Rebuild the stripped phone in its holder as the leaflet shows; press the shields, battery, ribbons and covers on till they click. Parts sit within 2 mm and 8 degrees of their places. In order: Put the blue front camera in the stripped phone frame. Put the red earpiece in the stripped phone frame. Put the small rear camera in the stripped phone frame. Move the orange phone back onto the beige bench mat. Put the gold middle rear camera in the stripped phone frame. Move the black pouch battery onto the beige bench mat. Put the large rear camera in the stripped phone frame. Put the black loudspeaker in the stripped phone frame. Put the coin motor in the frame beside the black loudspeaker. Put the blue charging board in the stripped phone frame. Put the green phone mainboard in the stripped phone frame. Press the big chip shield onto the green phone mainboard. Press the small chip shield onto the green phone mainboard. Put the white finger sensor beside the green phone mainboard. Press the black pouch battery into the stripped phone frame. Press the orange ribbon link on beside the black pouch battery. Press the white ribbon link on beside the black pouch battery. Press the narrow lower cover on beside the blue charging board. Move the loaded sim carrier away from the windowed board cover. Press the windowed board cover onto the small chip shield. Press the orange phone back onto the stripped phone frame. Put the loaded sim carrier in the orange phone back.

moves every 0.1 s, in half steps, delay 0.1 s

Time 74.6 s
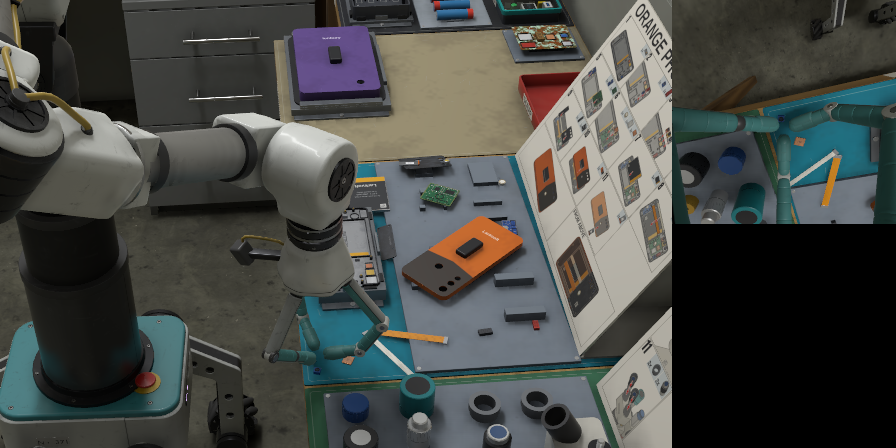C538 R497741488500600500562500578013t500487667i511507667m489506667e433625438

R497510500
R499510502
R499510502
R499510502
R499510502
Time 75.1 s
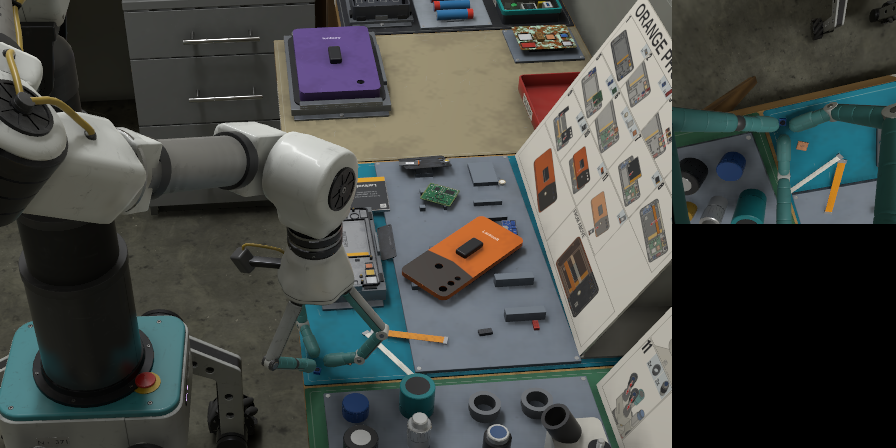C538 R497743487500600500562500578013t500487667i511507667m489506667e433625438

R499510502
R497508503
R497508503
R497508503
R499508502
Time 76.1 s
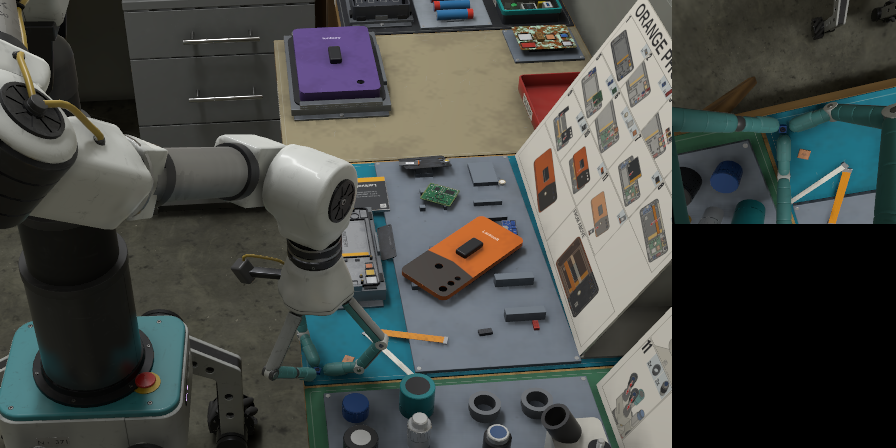C538 R497747487500600500562500578012t500488666i511507667m489506667e435626439

Rt500499502
hold
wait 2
Rt500501500i499499500m501499500
R497496500t500505500i496497500m504498500
hold
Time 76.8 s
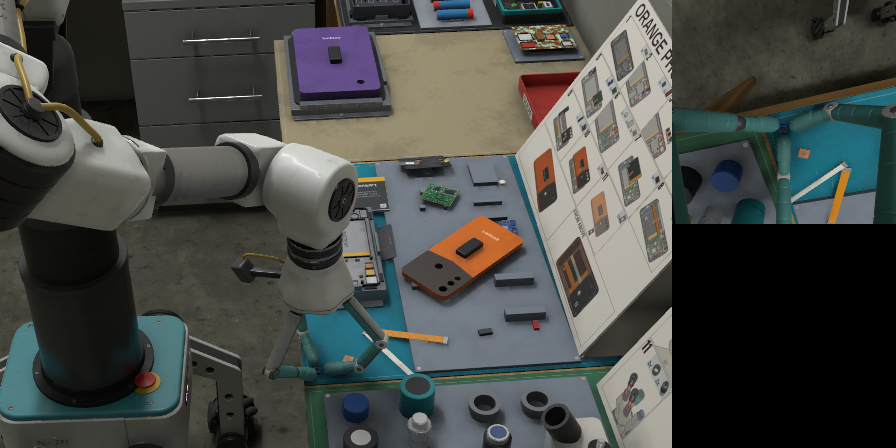C538 R497747487500600500562500578012t500487667i511507667m489506667e435627439

R499496502t500505500i496498500m504498500
Rt500501499i499500499m501500499
Rt500502498i497498498m503498498
Rt500502498i496497497m504498497
Rt500503499
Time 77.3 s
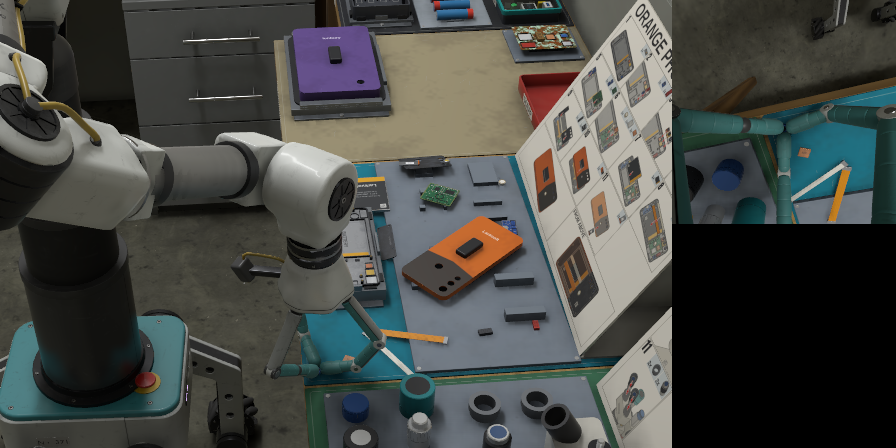C538 R497746487500600500562500578004t500493666i508505667m492504667e434627439

Rt500503499
Ri495497498
Rm504497498
hold
hold
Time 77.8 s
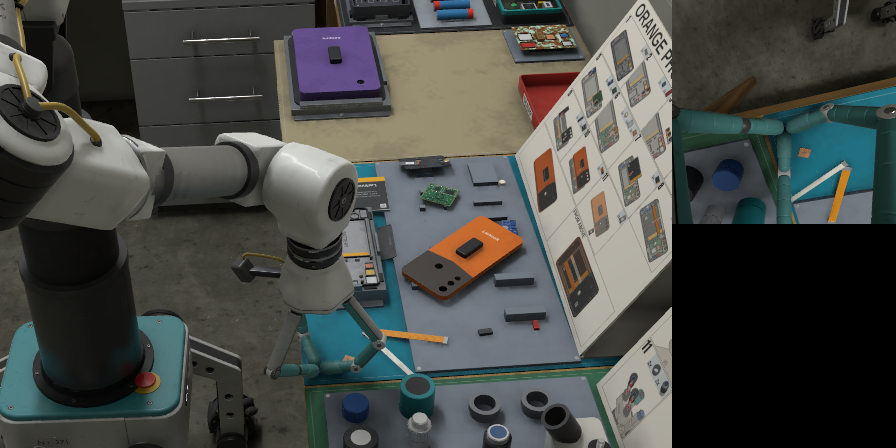C538 R497746487500600500562500578004t500493666i508505667m493504667e434627439

hold
R499498502
R499496502
R499494502
R499492502
R499482504
R498466506
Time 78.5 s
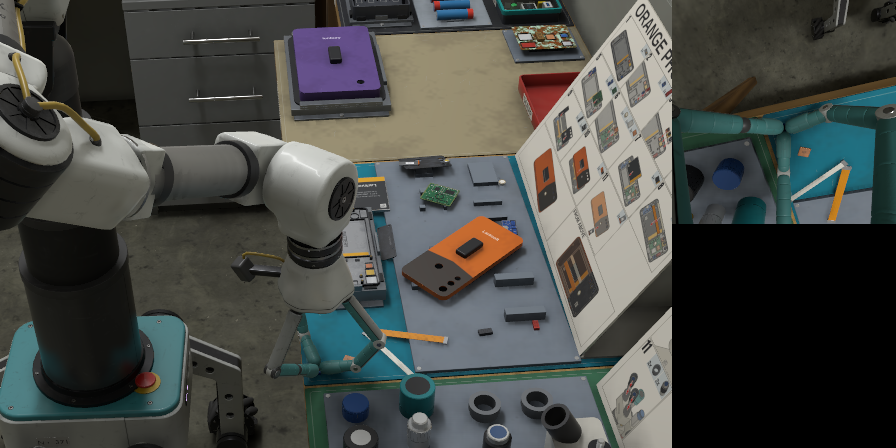C538 R497746487500600500562500578004t500492667i507504667m493504667e434626439

R502448523500498500500
R508434549500492500500
R515440584500484500500
R521456616499476502500
R524478634499472502500e589540535
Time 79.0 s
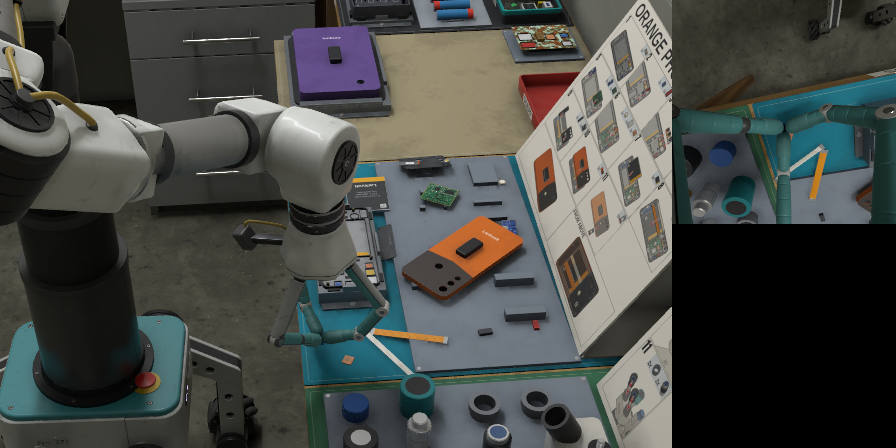C538 R498736493501600500560499580004t500492667i507504667m493504667e435625439

R524494637499472502500e598542542
R520508615500476500500e583540542
R513524580500482500500
R505530544
hold
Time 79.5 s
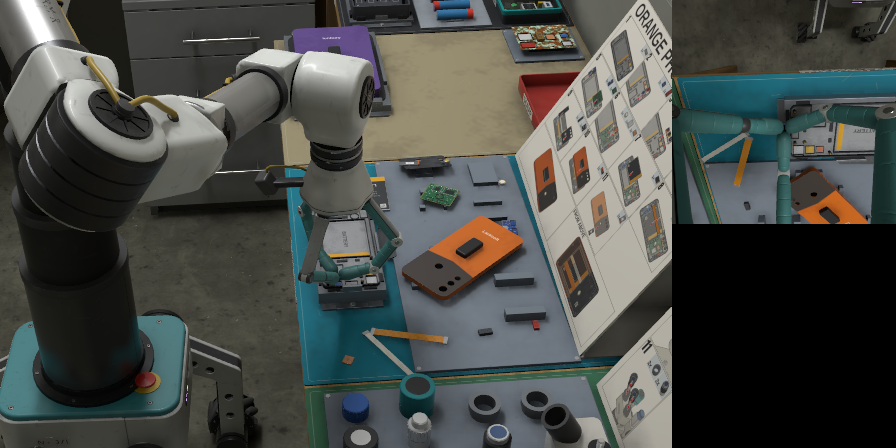C538 R503736517500600500545500589004t500492667i507504667m493504667e453634447

R499510507
hold
hold
hold
hold
R499498502
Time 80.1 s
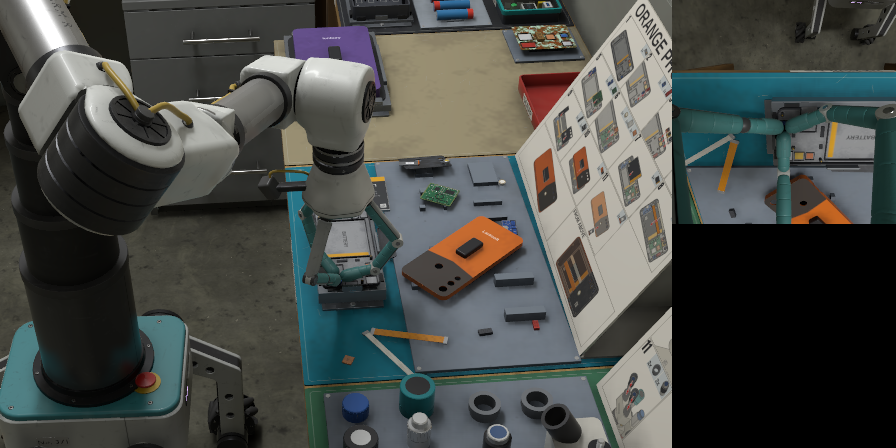C538 R503739520500600500543500590004t500492667i507504667m493504667e455636449

R499500502
R499502502
R499504502
R499504502
R499504502
R499504502
R497506500
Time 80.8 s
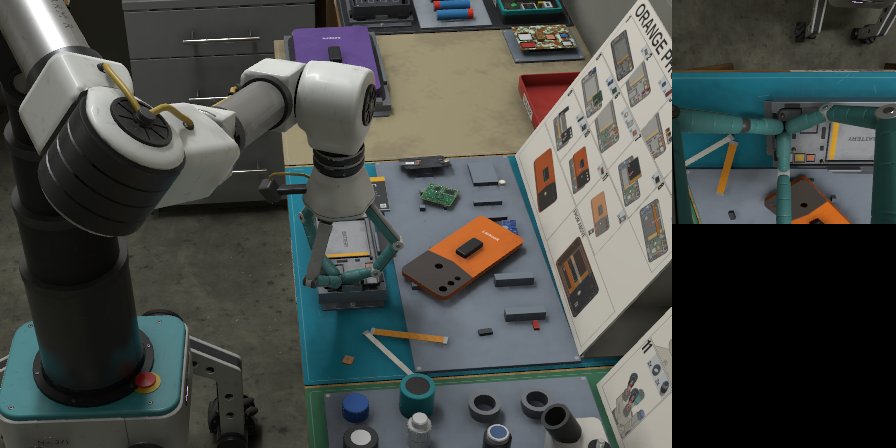C538 R503740520500600500543500590004t500492667i507504667m493504667e455637449

R499498502
hold
hold
hold
hold
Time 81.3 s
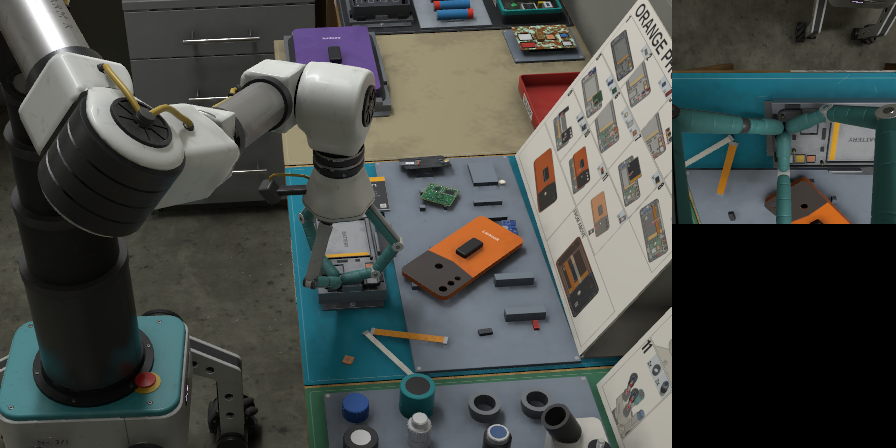C538 R503740520500600500543500590004t500493666i508504668m493504667e455637449

hold
hold
R497498503500496500500
R497500503500490500500
R497500503500494500500
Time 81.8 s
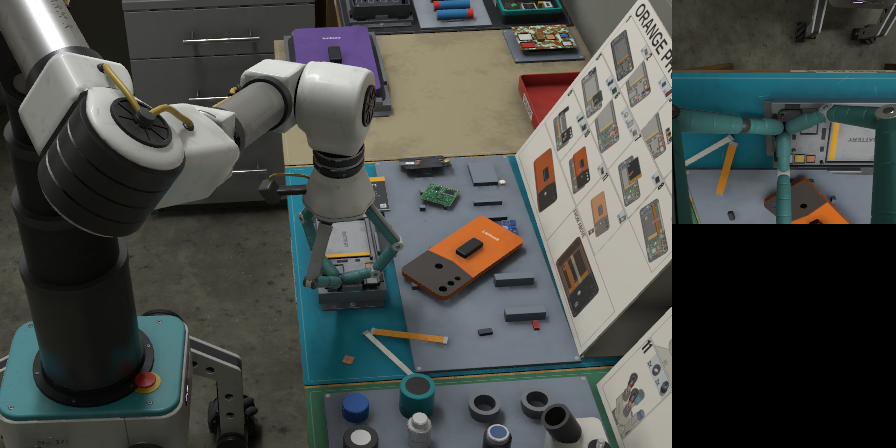C538 R503740520500600500541500591004t500493667i508504668m493504667e455637449

R499500504500502500500
R500500503500510500500i495498496m504498498
R500500500500514500500
R500500500500504500500
R498500499500490500500
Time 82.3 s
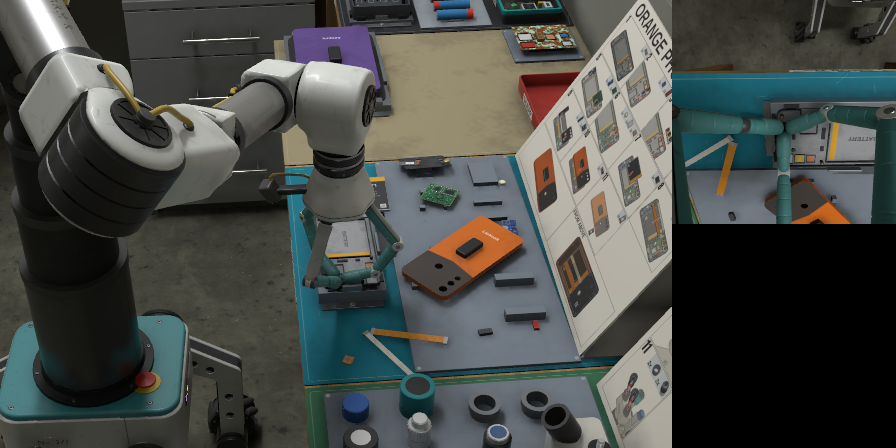C538 R503740520500600500544500590004t500493666i508505667m493504667e455637449

hold
R497500497500498500500
R497500500500508500500
R496500502500514500500
R496500502500508500500
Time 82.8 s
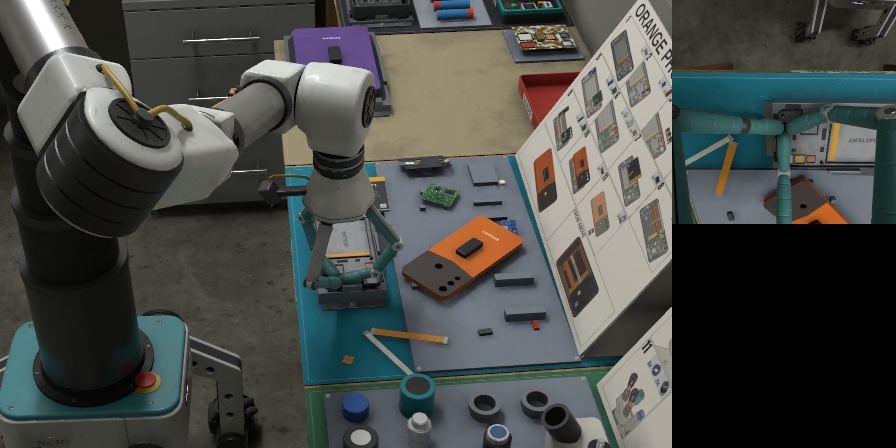C538 R503740520500600500543500590004t500493666i507505667m493504667e454637449

R497500503500498500500
hold
R499500502
hold
hold
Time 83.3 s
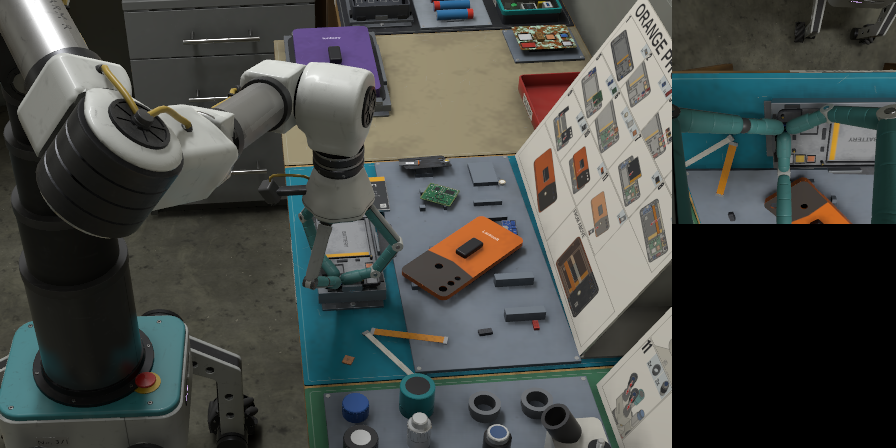C538 R503740520500600500543500590004t500493666i507505667m493504667e454637449

Ri496497498m504498498
Rt500501499i498498499m502499499
Rt500499500i500501500m499500500
Ri501501500m499501500
Rt500498500i502501500m498501500
Rt500497501i503501500m497502500
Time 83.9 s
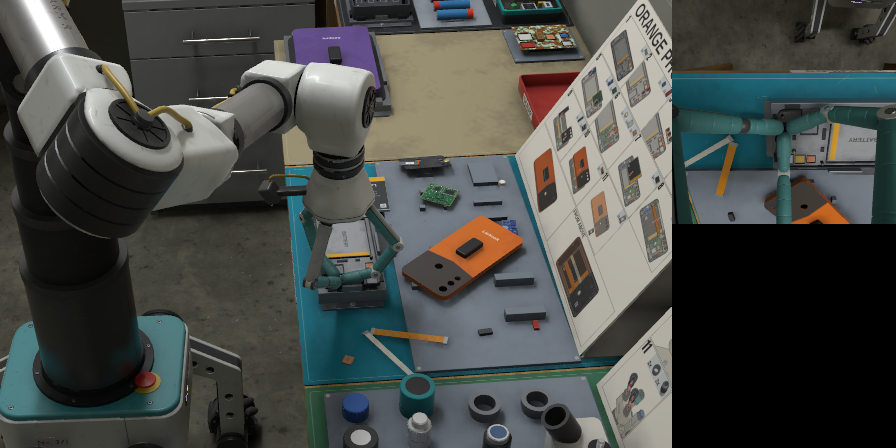C538 R503740520500600500543500590004t500493666i508506667m492504667e454637449

Rt500496501i502501500
hold
Rt500497501
R499498502t500497501
R499496502
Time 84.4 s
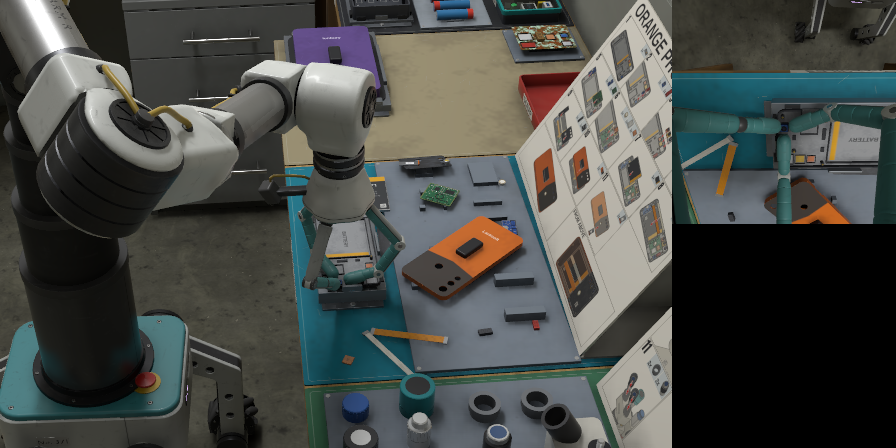C538 R503740520500600500543500590012t500488666i510507667m489506667e454637449

R499492502
R499486502
R497478503
R497470503
R497472503t500500501i501500501
R499480502
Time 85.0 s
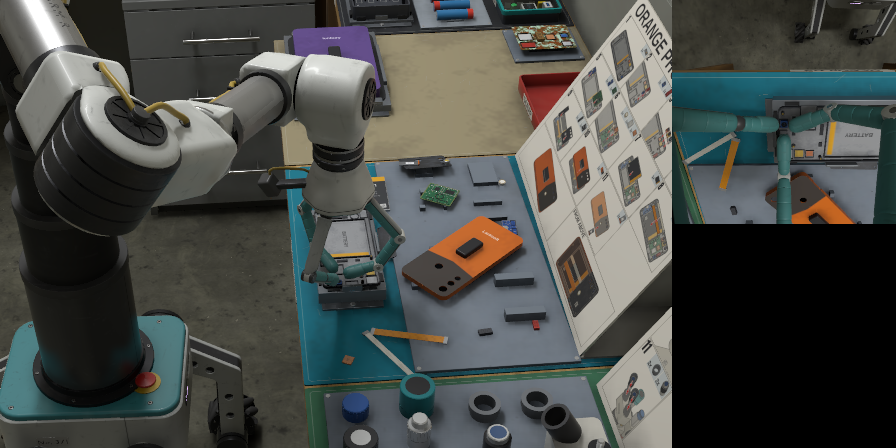C538 R503737520500600500543500590012t500487667i510507667m489506667e454636448

hold
hold
hold
R499484502t500499500i501500500m499501500
R499470502500498500500t500493500i506503500m494504500
R504450498500494500500t500488500i511506500m489506500
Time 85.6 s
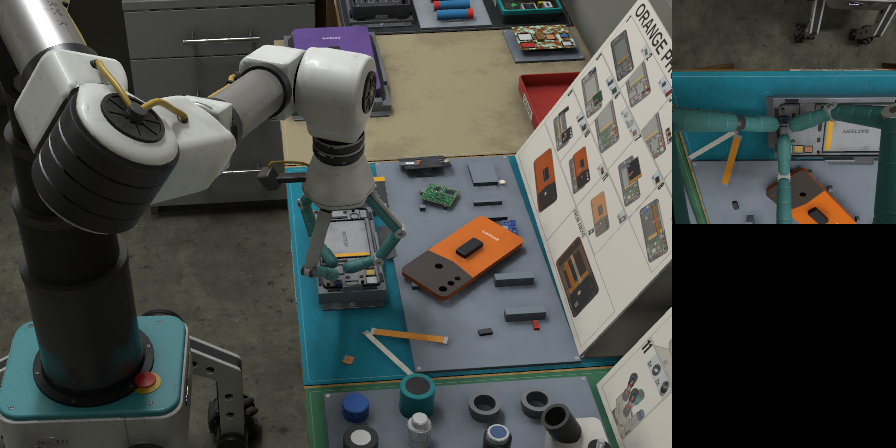C538 R503735520500600500543500590013t500487668i511507668m489506667e454635448

R512438495500486500500t500485501i514508501m486508501
R530444486499466502500t500484516i515509516m485508516
R547456480499444502500t500483530i515509530m485509530
R558474476499428504500i509505524m491505525
R559486474499420504500t500485513i513507514m487507514
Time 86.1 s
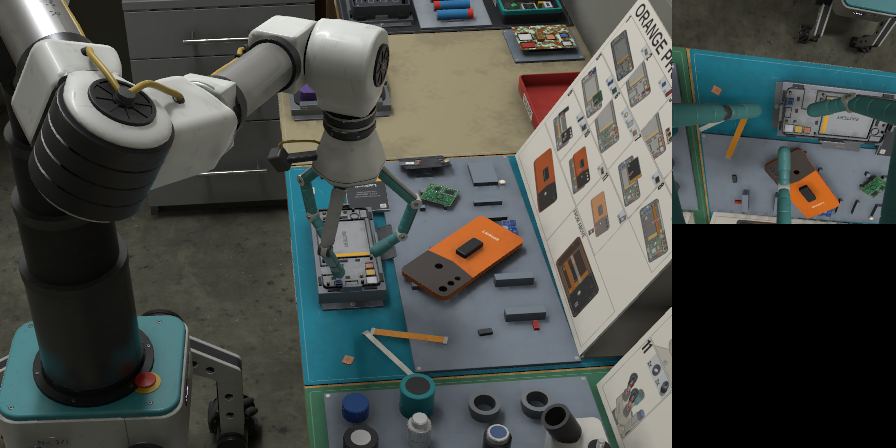C538 R507725518499600500528500596063t500462686i533519686m467519685e454631447

R556492475499418504500t500483504i514508505m486508505e526488512
R552496476499416504500t500481501i517510502m483510502e525488511
R548496478499416504500t500483500i515509500m484509500
R545498478500416506500t500483500i515509500m485509500
R545498478502418504500t500484500i514508500m486508500
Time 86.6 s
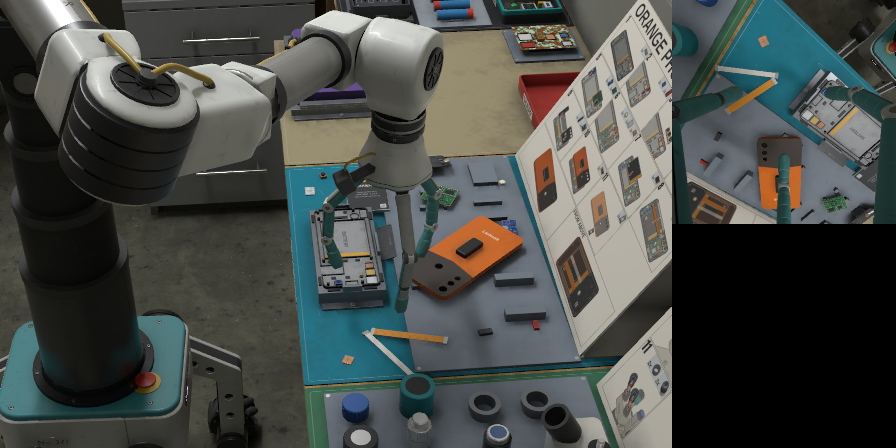C538 R520724512496600498466500594121t500433699i558533700m442533700e461629450

R544498480502418504500
R544496480502418504500
R544496480502416507500
R545498481502416507500e527496518
R545498481502416507500e528492519
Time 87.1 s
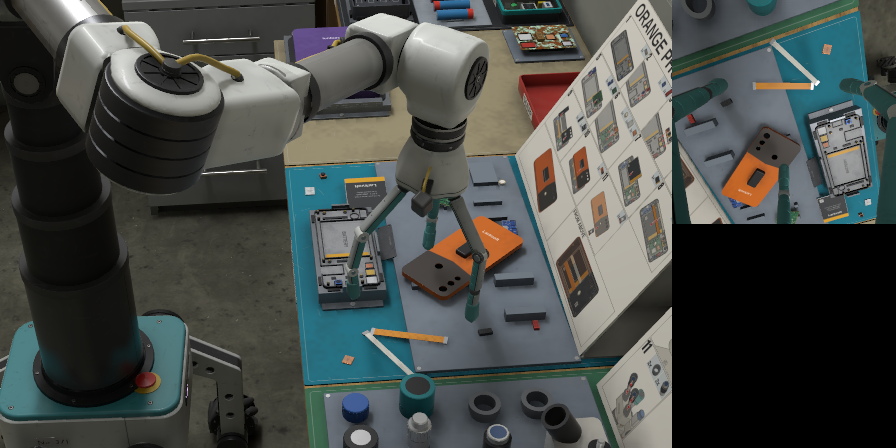C538 R528724507493600497423497564146t500420699i569540700m431540700e465628453

R545498481503418505500
R547496480505418507500
R545498478505418507500
R549498477506416508500
R556504475506414508500
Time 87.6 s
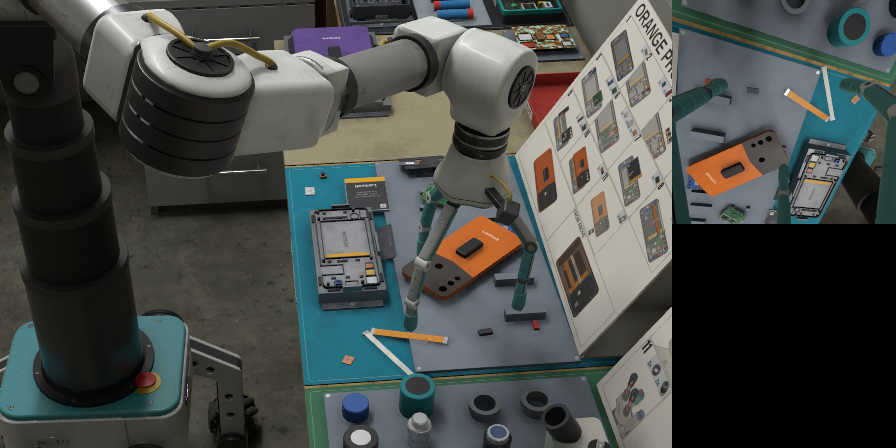C538 R539724502490599495401490505147t500420699i569540700m431540700e472627458

R558514473506414508500
R548530478505424507500
R532540485503442505500e528514529
R514532493503464503500
hold
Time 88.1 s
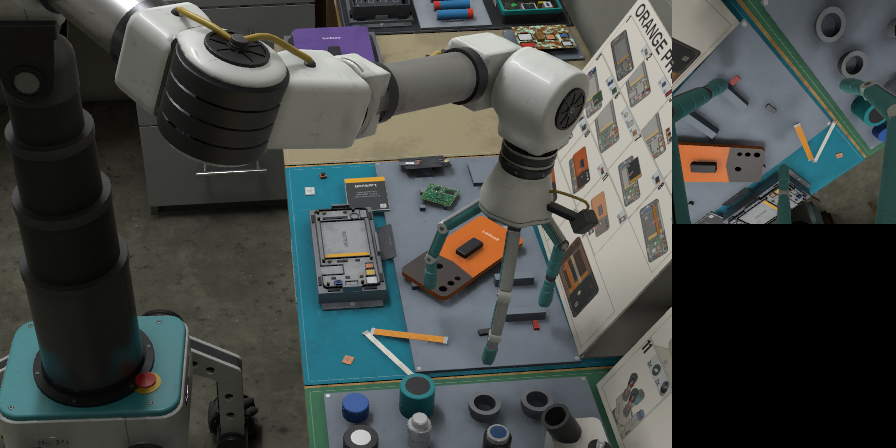C538 R548728498487599493411486457147t500420699i569540700m431540700e478629464

hold
hold
hold
hold
R496500499
R493504496
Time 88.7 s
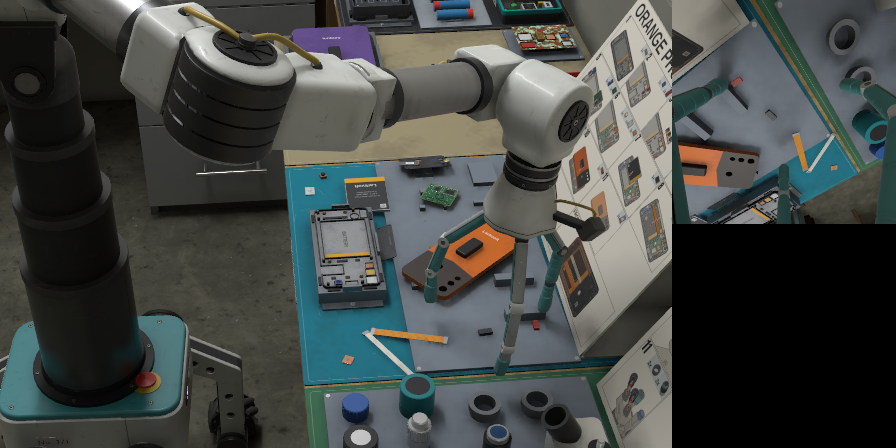C538 R549731497488599493415486450147t500420699i569540700m431540700e478630464

R492506493
R492508493
R493508496
R496510499
R497510500
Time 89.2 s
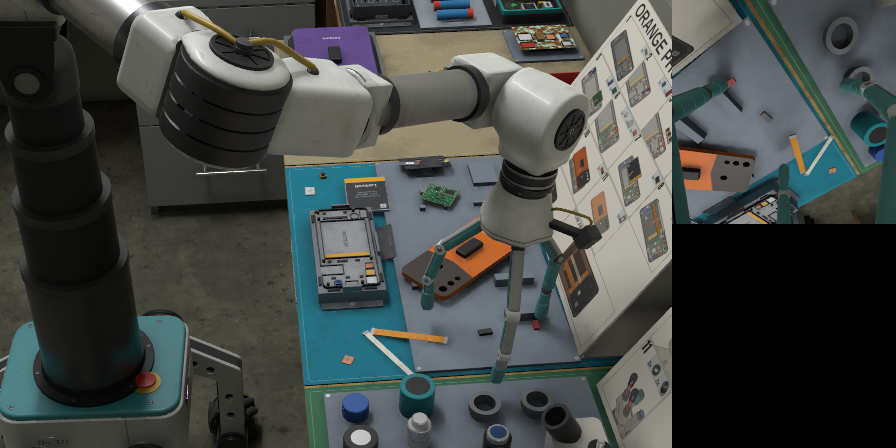C538 R548732496488599493414486450147t500420699i569540700m431540700e478630464

R499510502
R497510503
R497508503
hold
R497496500
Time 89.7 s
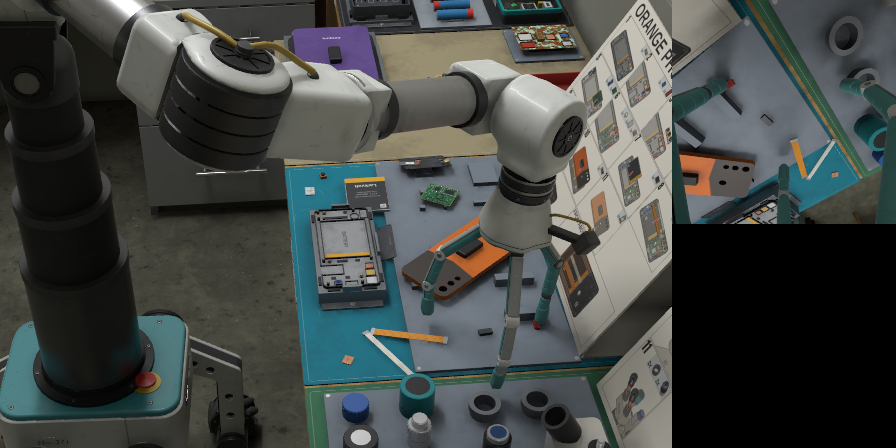C538 R548734496488599494414487450147t500419699i569540700m431540700e478631464

hold
hold
hold
R497498503t500501501
hold
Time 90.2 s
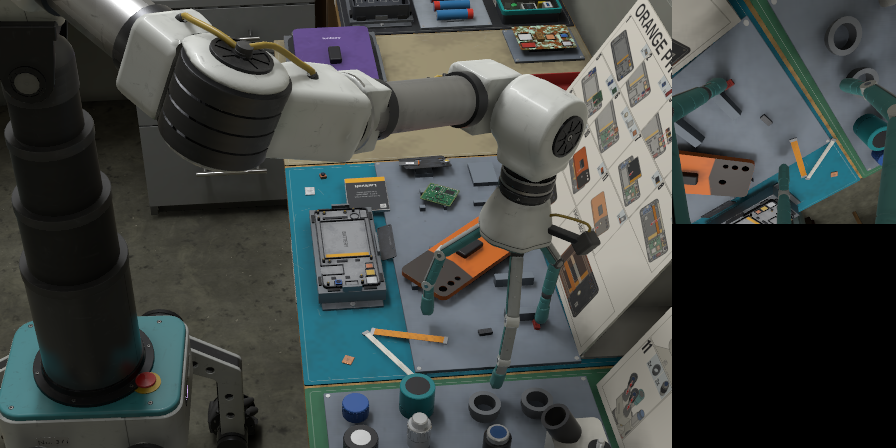C538 R548734496488599494414487450147t500419699i569540700m431540700e477631464

R496498502
R494498498
R491500495
R489500491
R489500488
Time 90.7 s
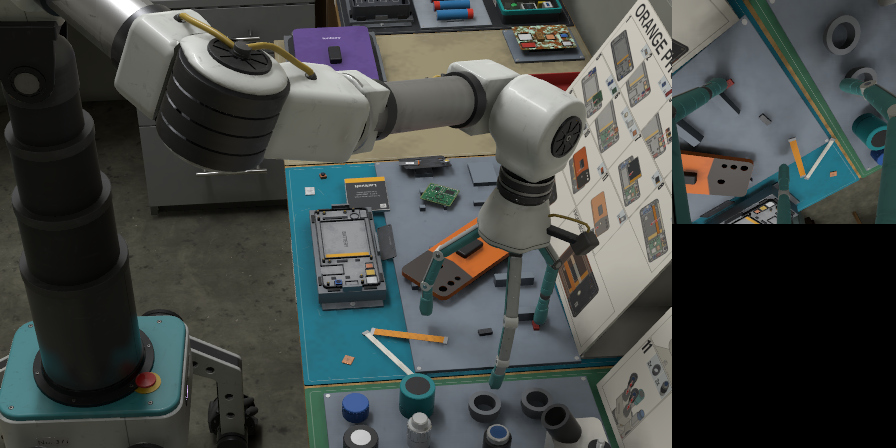C538 R548734495488599494414487450147t500419700i569540700m431540700e477631463

R489500488
R489500491
R491500492t500502500
hold
hold
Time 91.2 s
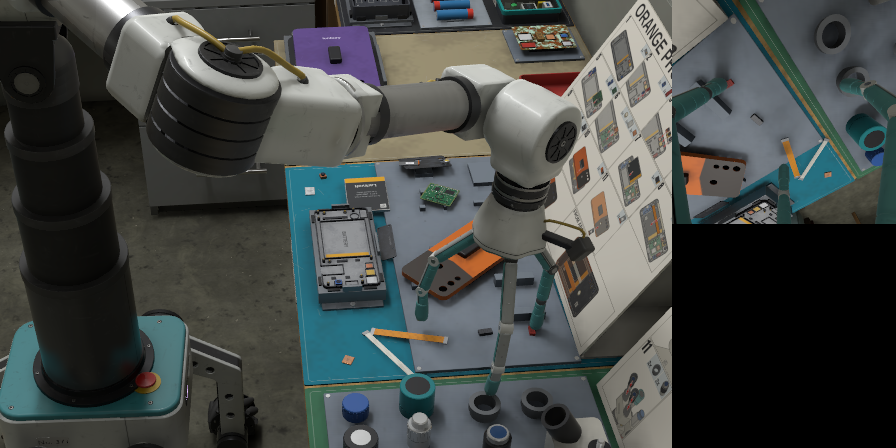C538 R546734493489599494414487450147t500420700i569540700m431540700e475631462

hold
R496496502
R496492502
R496488502
R499482504
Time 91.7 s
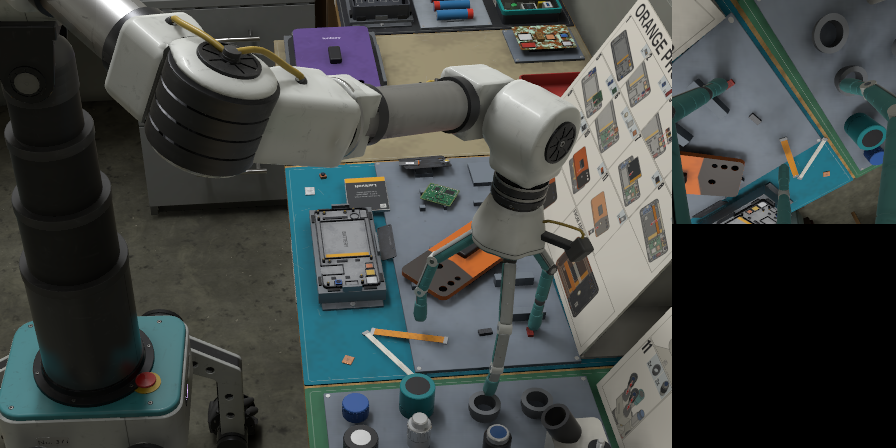C538 R546734493488599494414487450146t500420700i569540700m431540700e475631461

R506476511
R511474520t500499500
R510480519
hold
hold
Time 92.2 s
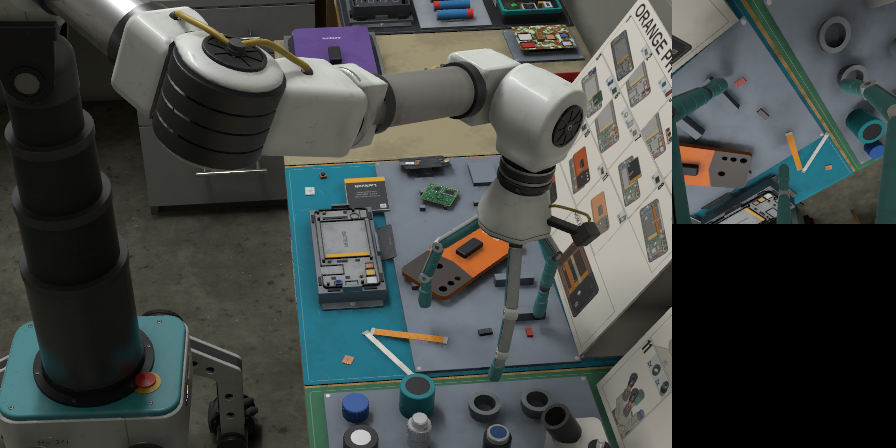C538 R547730495488599493414486450147t500420700i569540700m431540700e476630462

hold
R499496502
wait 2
R499492502t500502500i499499500m502499500
R499486502t500508500i494496500m507496500
R500480503498504499500t500511500i491495500m510495500
R502478504498508499500t500511500i490495500m510494500
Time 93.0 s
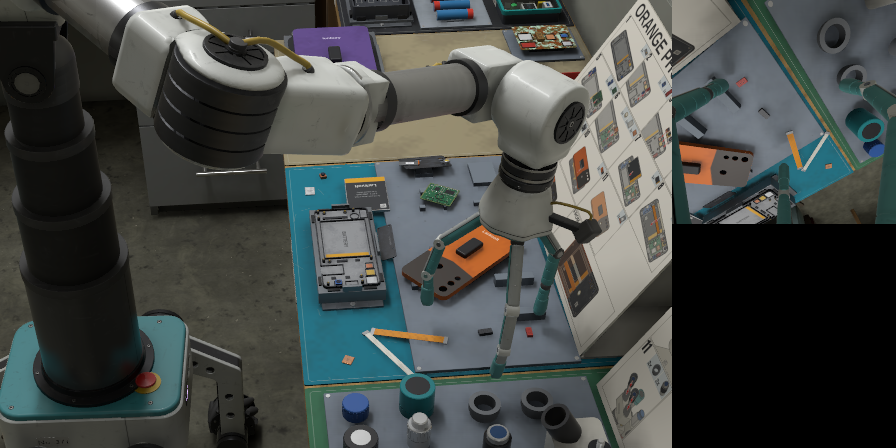C538 R548729495488599493414486450141t500423700i567538700m434538700e477629463

R506480505497520497500t500511500i490495500m510494500
R509484505497530497500t500511500i490494500m510494500
R510490506497538495500t500511500i490494500m510494500
R510492506497542495500t500512500i490494500m510494500
R509496508497542495500t500512500i490494500m510494500
